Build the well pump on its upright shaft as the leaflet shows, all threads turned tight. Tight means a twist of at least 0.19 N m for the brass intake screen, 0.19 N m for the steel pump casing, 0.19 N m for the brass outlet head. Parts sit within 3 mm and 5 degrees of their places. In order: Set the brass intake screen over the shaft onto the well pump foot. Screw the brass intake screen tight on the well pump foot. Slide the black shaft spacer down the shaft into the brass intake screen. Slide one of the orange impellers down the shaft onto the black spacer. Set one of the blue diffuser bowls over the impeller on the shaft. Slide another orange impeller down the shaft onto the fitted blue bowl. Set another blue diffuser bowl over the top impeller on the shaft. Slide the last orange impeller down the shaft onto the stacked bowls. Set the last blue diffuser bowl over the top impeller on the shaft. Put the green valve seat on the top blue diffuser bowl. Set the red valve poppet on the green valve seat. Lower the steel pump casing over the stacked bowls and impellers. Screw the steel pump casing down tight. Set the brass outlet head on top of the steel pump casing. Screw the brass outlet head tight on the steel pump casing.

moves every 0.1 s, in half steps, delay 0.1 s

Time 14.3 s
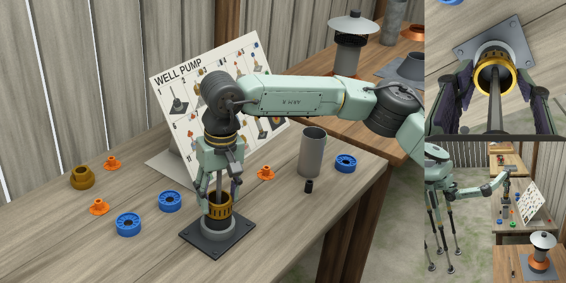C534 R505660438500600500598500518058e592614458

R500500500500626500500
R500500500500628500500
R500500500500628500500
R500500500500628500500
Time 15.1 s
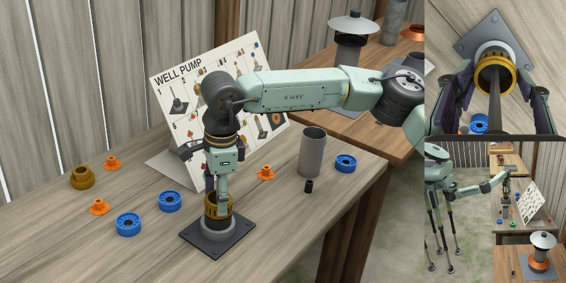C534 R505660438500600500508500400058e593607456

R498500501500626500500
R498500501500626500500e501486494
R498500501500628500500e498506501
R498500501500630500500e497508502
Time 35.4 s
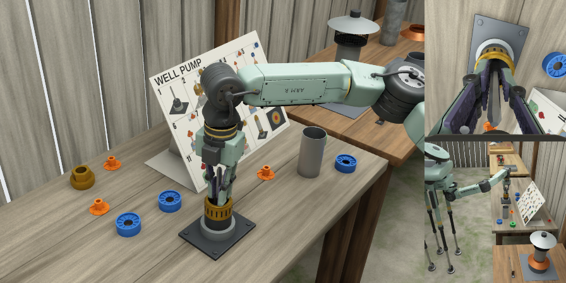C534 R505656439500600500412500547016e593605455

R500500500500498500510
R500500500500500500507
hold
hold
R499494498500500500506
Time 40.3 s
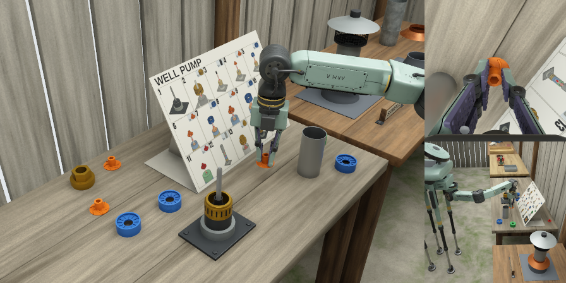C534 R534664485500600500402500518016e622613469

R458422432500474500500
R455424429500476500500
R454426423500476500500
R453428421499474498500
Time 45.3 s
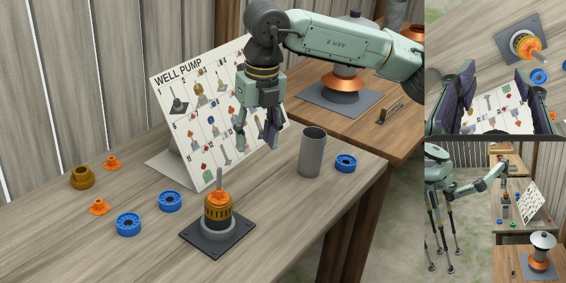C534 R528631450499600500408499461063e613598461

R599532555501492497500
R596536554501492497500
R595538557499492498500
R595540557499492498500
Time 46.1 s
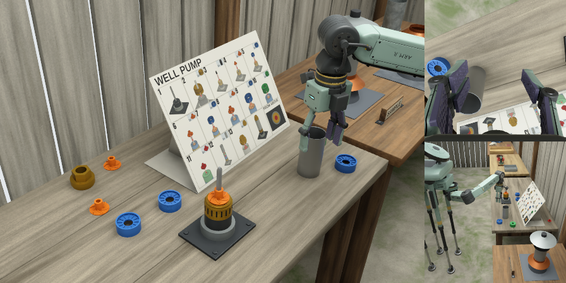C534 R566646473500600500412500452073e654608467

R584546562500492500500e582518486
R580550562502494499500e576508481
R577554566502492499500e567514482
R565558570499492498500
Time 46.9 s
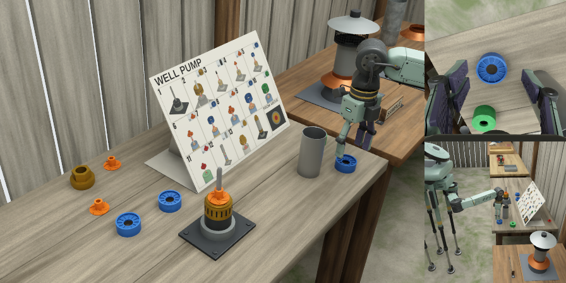C534 R591668498500600499417499444073e674619464

R499510510502500499500
hold
hold
hold
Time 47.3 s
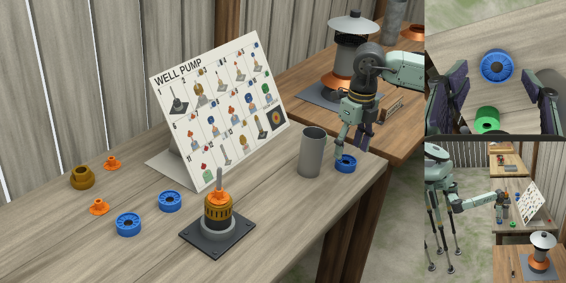C534 R591669500500600500417500444073e673619465

R499520498
R496536498
R497542499
R497534499
R500526500
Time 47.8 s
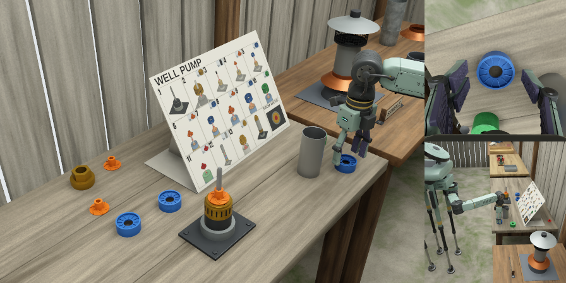C534 R590676499500600500417500444073e673623465

R500518500500500500471
R500510500
hold
R500502500
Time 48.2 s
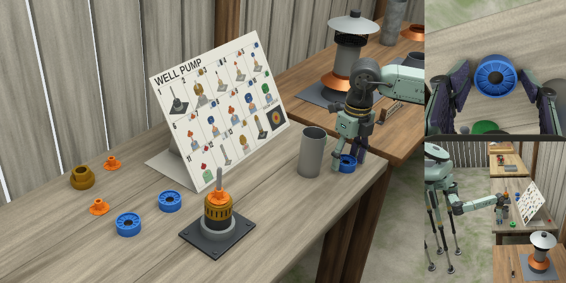C534 R590679499500600500417500444064e673624465

hold
hold
hold
hold
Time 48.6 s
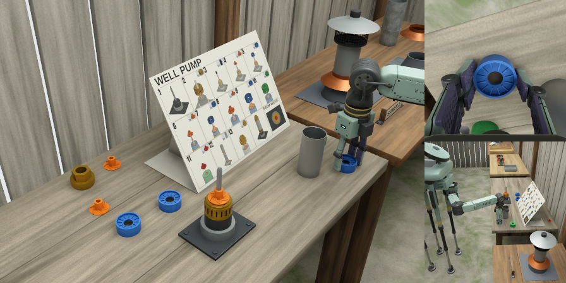C534 R590679499500600500417500444053e673624465

R500470493
R496438483
R485416459
R473420434
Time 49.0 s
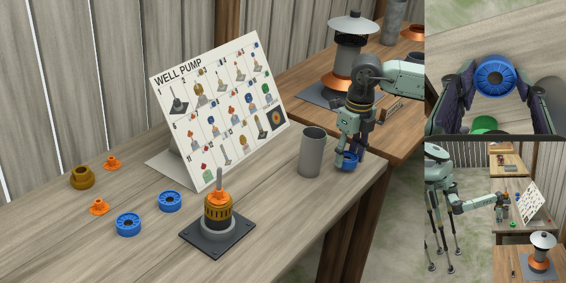C534 R590671497500600500417500444053e673618464

R456428419
R442436416
R429442418
R422444422
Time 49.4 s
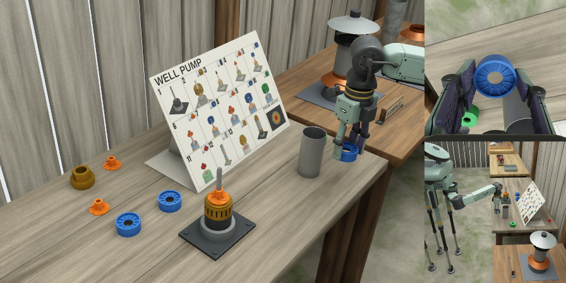C534 R582658483500600500417500444053e669611464

R419448429e425468509
R413448433
R409452438
R408452441
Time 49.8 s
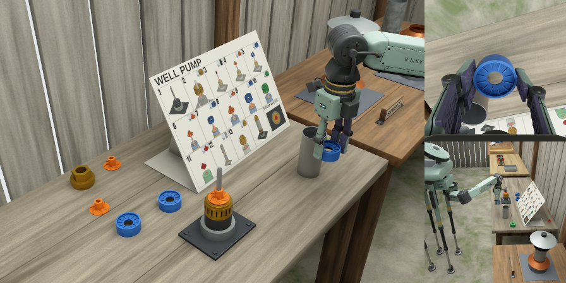C534 R565647468501600500417500444053e654604466

R405454443
R401456445501500502500
R398458447
R398460450
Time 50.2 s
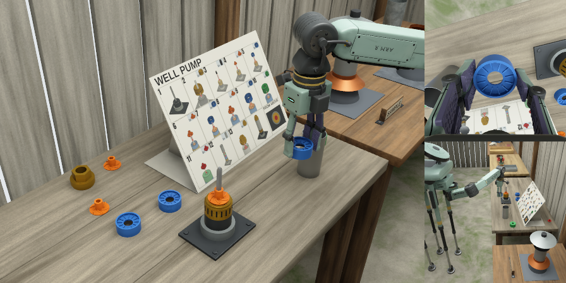C534 R546638457501600500417501444053e633596464

R394464452
R393470454
R390480453
R394492455
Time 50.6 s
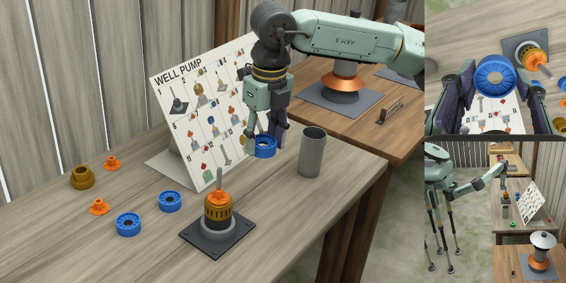C534 R524630447501600499417501444053e611592457

R410504461
R436516473
R470518487
R491516497
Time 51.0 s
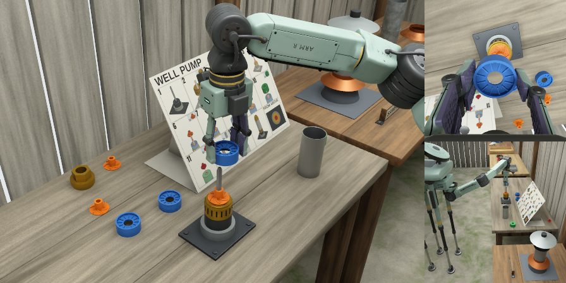C534 R505630438501600500417501444053e591594448

hold
hold
R500500500
hold
R500504500
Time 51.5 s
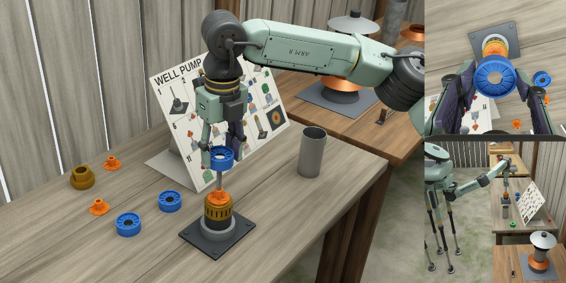C534 R505632438500600500417500444053e592594448

R500524500
R500548500
R498566501
R499572503
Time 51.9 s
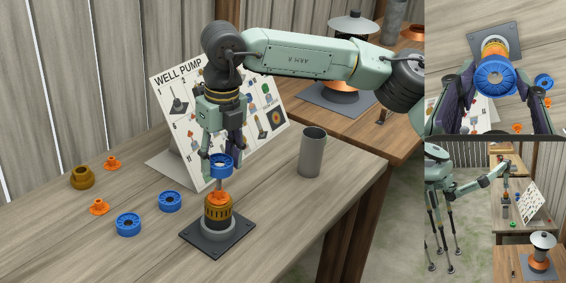C534 R505640438500600500417500444053e592598451

R500564500
R502556499
R500540500
R501530502
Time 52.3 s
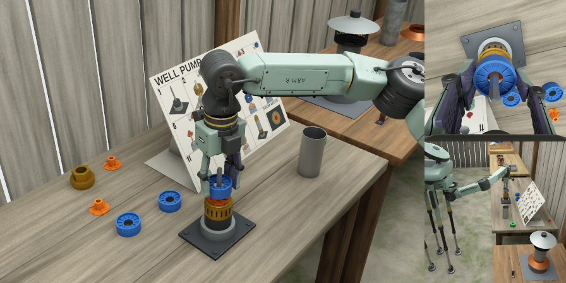C534 R505651438500600500417500444053e593601453

R500522500
R500518500
R500510500
R500504500
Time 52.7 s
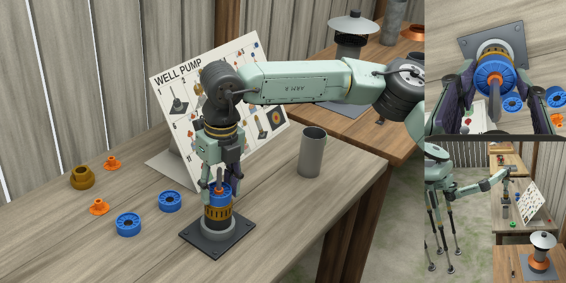C534 R505655438500600500417500444053e593604454

hold
hold
R500504500500500500510
R500504500500500500507
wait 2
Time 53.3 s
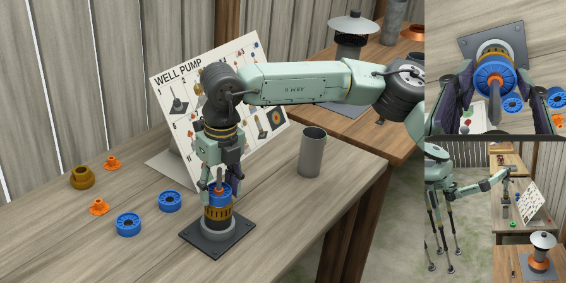C534 R505656438500600500417500444060e593604455

R500482500500500500508
R500456500
R499424498
R499404498
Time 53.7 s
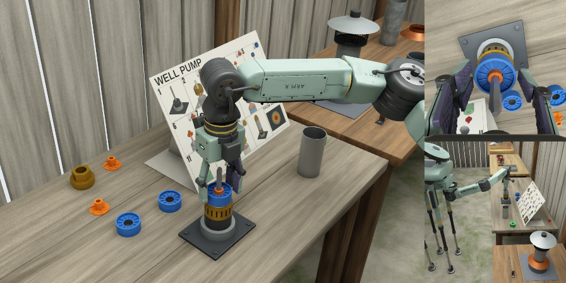C534 R505650438500600500417500444068e593601453

R500404500
R500420500
R500448500
R500478500
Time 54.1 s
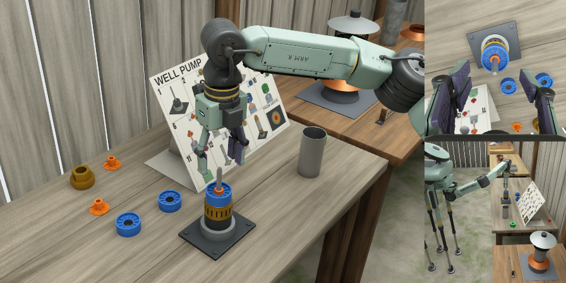C534 R505634438500600500417500444068e592595449

hold
hold
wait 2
B501501500
B505506500
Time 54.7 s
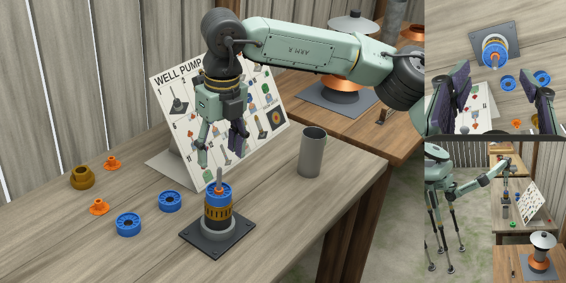C534 R505631438500600500417500444068e591594448

B510513500
B516520500
B522526500
B526531500
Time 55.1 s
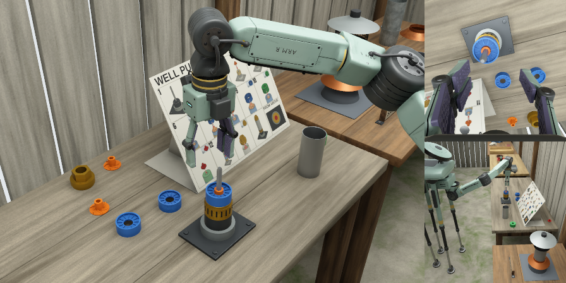C534 R496631438500600500417500444068e582594447

B530536499
B532539499
B534541500
B535543500
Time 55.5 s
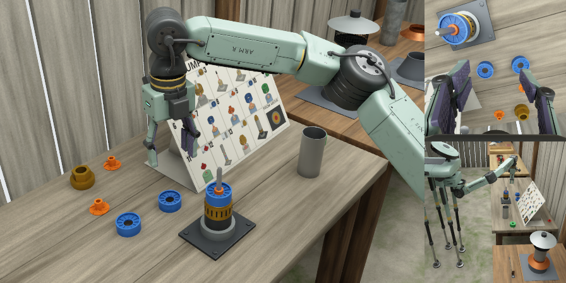C534 R476631438500600500417500444068e562594447

R500500500 B536544500
B536543499
B534540500
B530537500
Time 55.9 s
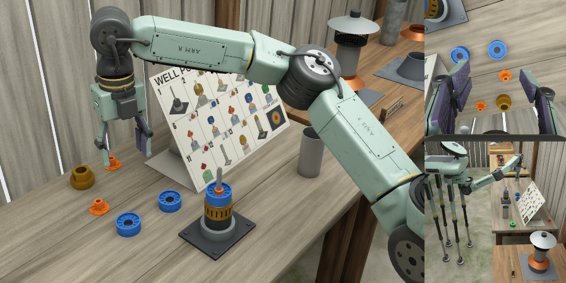C534 R453631438500600500417500444068e540594447

B527533500
B523528499
B518521499
B513515500
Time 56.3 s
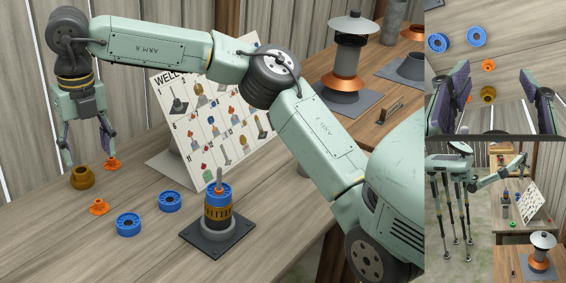C534 R438631438500600500417500444068e524594447

B506508500
hold
hold
hold
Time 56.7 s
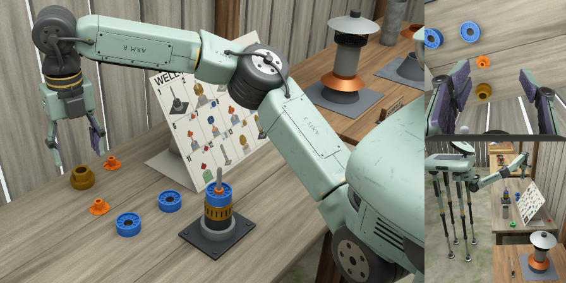C534 R435631438500600500417500444068e522594447

hold
hold
hold
R501522512500500500472
R501546523
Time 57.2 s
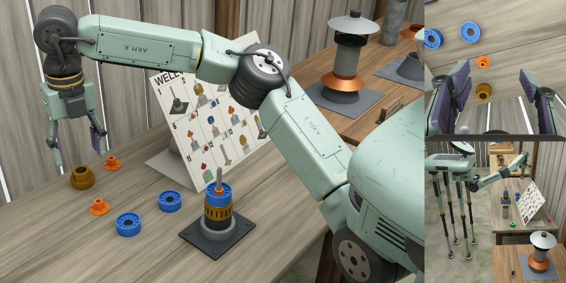C534 R436631438500600500417500444068e522594447

R500570536
R500578540
R500588543
R500590543
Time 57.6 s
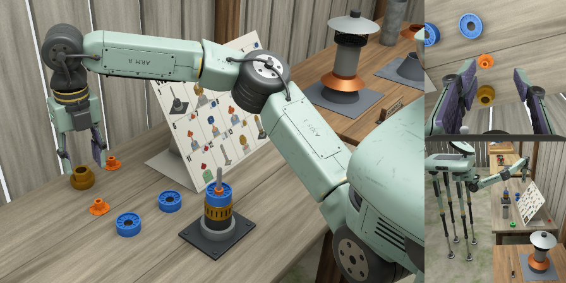C534 R436643444500600500417500444047e524599451

R500588543
R501584538
R501572531
R499554520
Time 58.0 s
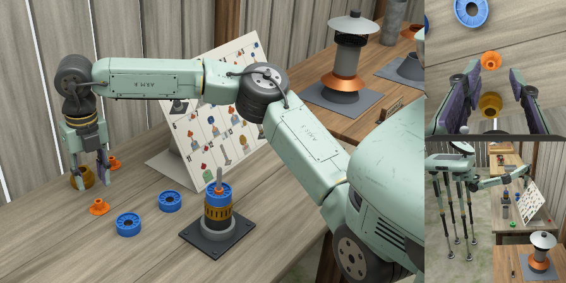C534 R436661452501600500417500444040e525608456

R499530510
hold
hold
hold
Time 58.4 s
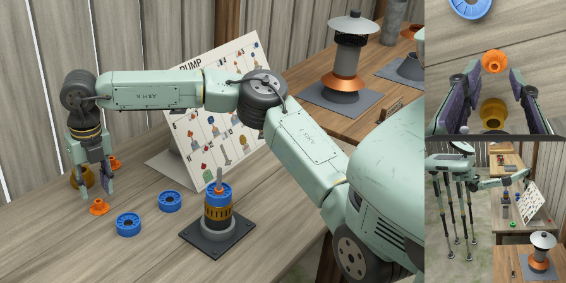C534 R436668455500600500417500444040e526612458

hold
R502518499500488500500
R504536499500478500500
R504544499500474500500
R500536500500478500500
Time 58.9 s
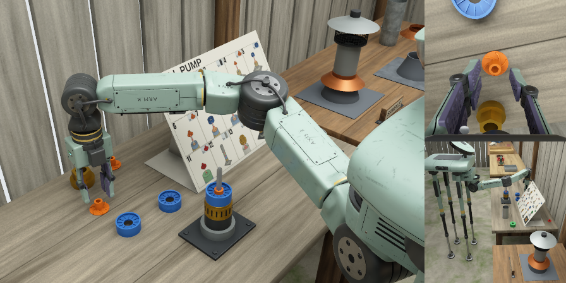C534 R436672455500600500421500438040e526613459

R500526500500484500500
R500518500500492500469
R500510500
R500504500
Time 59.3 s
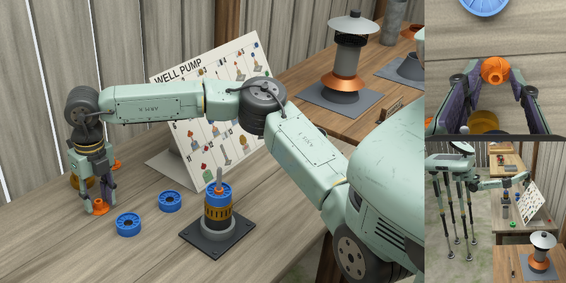C534 R436678455500600500429500429038e526617460

R500502500
hold
hold
hold
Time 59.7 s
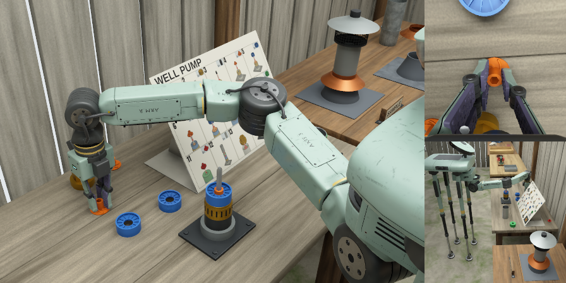C534 R436678455500600500429500429017e526617460

hold
hold
R503472498
R511442498500504500500
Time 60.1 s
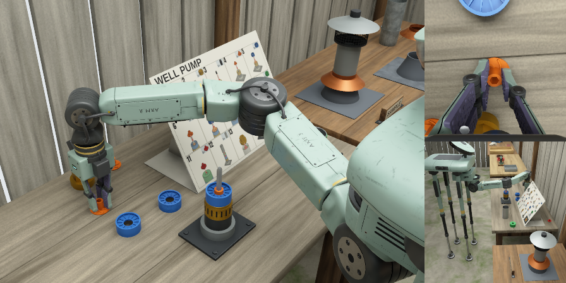C534 R436678455500600500429500430016e526617460

R531418492500510500500
R554416488500514500500
R570416483500516500500
R577424483499516498500
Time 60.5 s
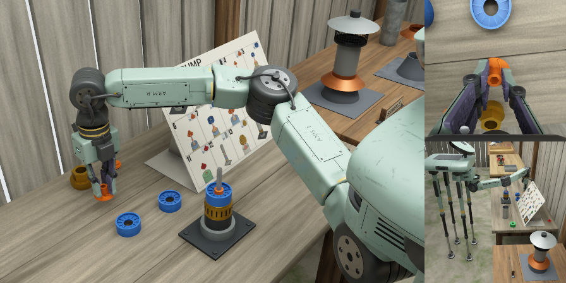C534 R444662453499600501424500435016e536606461

R583430481499518498500e573460509
R587434479499518498500e570484516
R591434478499518498500e574488514
R589438479498516497500
